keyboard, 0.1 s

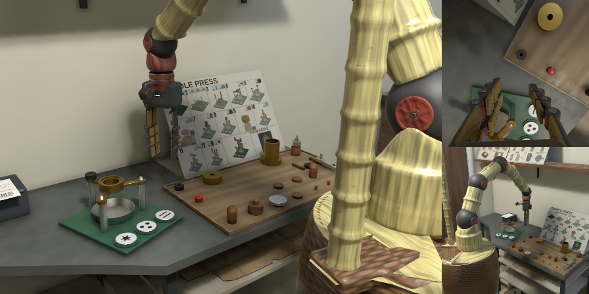R -146 426 1108, 0 100 -2, 94 0 -35, 46. Base. Camera 1372, 0 35 94, 100 -1 0

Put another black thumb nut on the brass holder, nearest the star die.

> d27 f3 w12 q9
